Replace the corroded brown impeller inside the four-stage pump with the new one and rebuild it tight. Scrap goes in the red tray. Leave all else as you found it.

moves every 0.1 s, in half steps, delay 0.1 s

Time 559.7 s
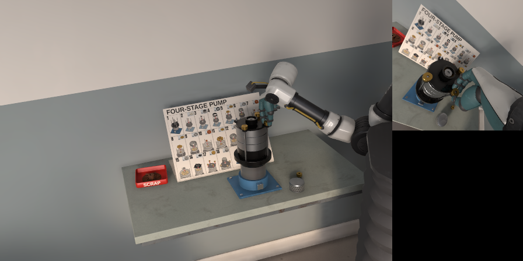C525 R556646578499600500499500600012t513532624i524560625m506558624r490542556l478542551e615638521

R494496497500534498500t506514496
Rt507514496i498492497
R496496497
hold
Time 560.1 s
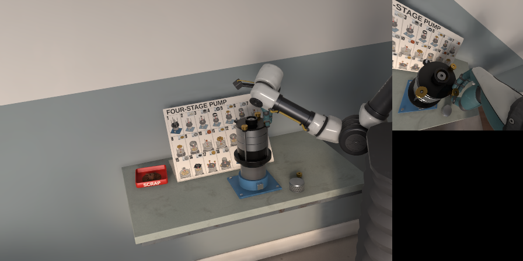C525 R556646578499600500523500597013t513532624i523560625m506559625r490543556l478542551e612637520

Rt503508498i499495498m500498499
Rt500501500i500499500m500499500
Rt499498500i500502500m500502500
Rt500496500i500504500m500504500
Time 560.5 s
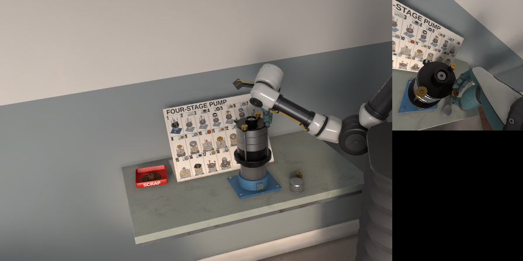C525 R555646578499600500523500597015t512530625i524561626m506560625r490543556l478542551e612637521

Rt501492500i500509500m500509500r500499502l500499501
Rt502492500m500510500r500497503l500498504
Rt502496500m500507500r500498506l501498506
Rm500502500r500499504l501499503
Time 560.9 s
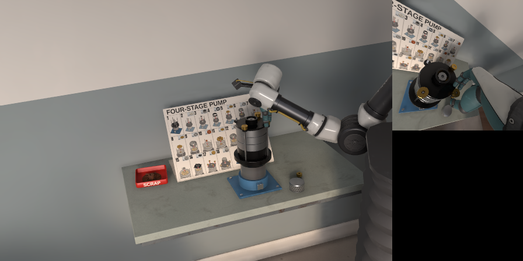C525 R555646578500600500523500597032t514522625i524570626m506570625r490540559l478540554e611637521

Rt501501500r500500503l501500502
Rr500500502l500500502
Rr500500502
Rr500500502
R500488498r500500502l500500502
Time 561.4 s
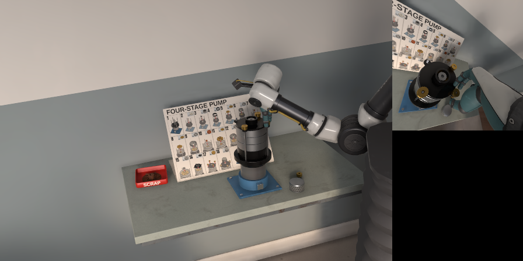C525 R555646578500600500523500597032t515523624i524570626m506570625r490540563l478540558e611637521

R500470498r500500502
R513460509500494500500r500500502l501500501
R539464528500480500500l501499501
R564480547500468500500
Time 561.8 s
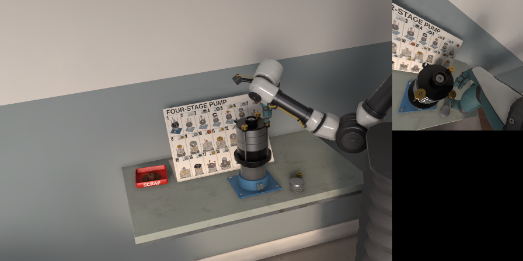C525 R557641581500600500518500598032t515523624i524570626m506570625r490540566l479540559e613636525

R576494558500460500500
R578506560500458500500
R572524551502456500500
R562546536502454500500
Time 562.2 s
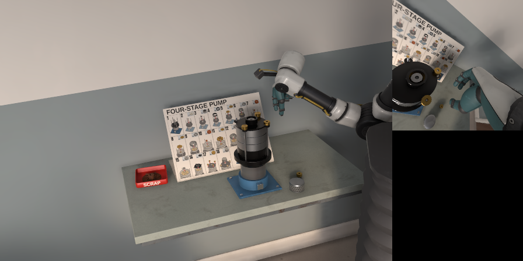C525 R572642593500600500490500600032t515523624i524570626m506570625r490540566l479539560e640635545

R554568525500450500500
R541592510498448500500
R531614500498448500500
R522630492500448502500
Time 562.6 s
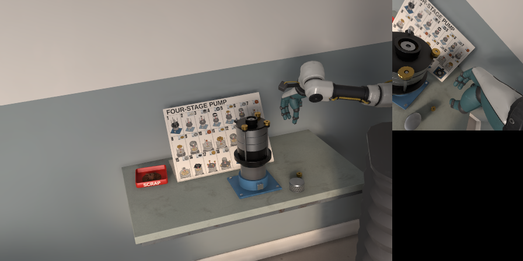C525 R581660596501600500457500590032t515523624i524570626m506570625r490540566l479539560e671621557

R520630492500450502500
R520632492500450502500
R520630492500450500500
R518622491502452500500
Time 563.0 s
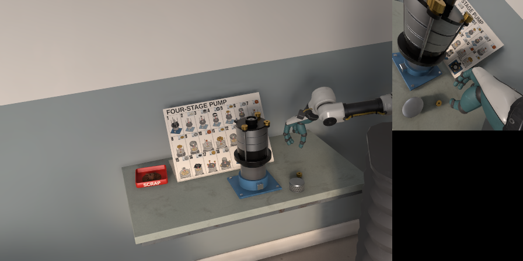C525 R585685594501600499429501570032t515523624i524570626m506570625r490540566l479539560e678624550

R516610493502458502500
R511584494502470502500
R505556497500484500500
R500528498500492500500
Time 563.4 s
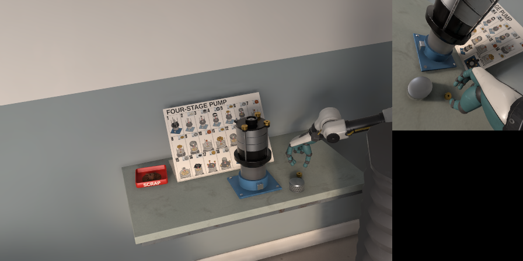C525 R588703593500600500415500553032t515523624i524570626m506570625r490540566l479539560e676630544

R498510498
hold
hold
hold
R500514500
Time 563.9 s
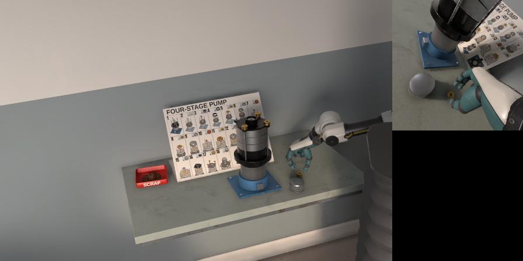C525 R588705593500600500415500552032t515523624i524570626m506570625r490540566l479539560e675630543

R500530500
R500538498
R498532498
R498518498
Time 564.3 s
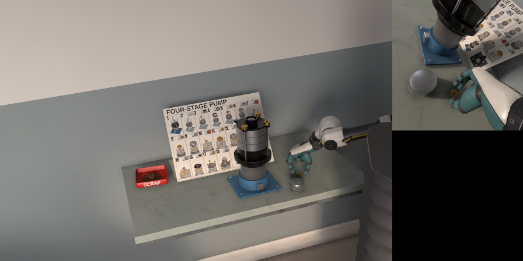C525 R588711593500600500415500552032t515523624i524570626m506570625r490540566l479539560e672633540

hold
hold
R500498500t500506500i500494500m500496500
hold
Ri500494500m500496500
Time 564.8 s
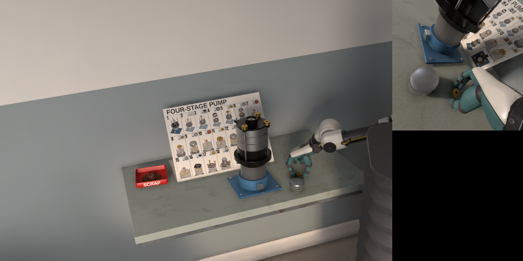C525 R588712593500600500415500552027t515526625i524568626m506568625r490540566l479539560e671634540

Rt500505500i500494500m500496500
Rt500504500i500494500m500496500
Rt500504500i500494500m500496501
Rt500500499i500499499m500496500
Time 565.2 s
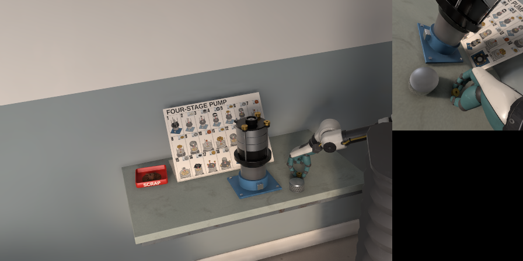C525 R588712594500600500415500552017t515530625i524562626m506563625r490540566l479539560e671634540

Rm500495500
Rm500494499
Rt501505499i499497499m500499499
Rt501511498i499494499m500498499r500500498l500500498
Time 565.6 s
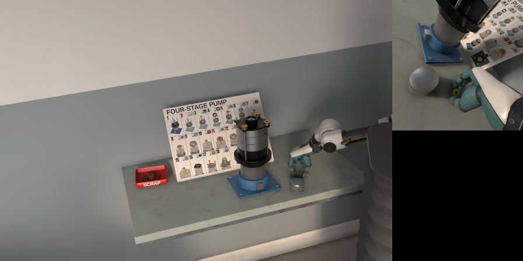C525 R588712594500600500415500552016t515528624i524561625m506559626r490540566l479539560e671634540

Rm500499499r500500497l501500497
R498496498t500511498m500497499
R498488498i499493498m500496498r500500497l501501497
R498480498r500500497
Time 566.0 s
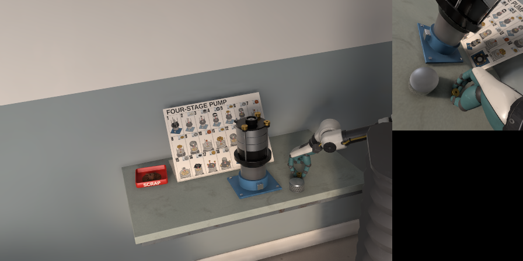C525 R588712593500600500415500552014t515531624i524561626m506560625r490540563l479539557e671634540

R498470498t501511497l500500498
R500468498r500500497l500500498
R498476498l500500498
Rr500501497l500501498
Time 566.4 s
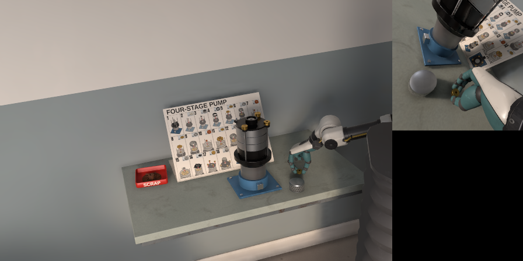C525 R588707593500600500415500552014t514531625i524560626m507560625r490540560l479540554e674631542

Rt502512497i499493498m499495498l500501498
Rr500501498l500501498
Rt502513496
R498488500500502500500i498492497r499501499l500501499
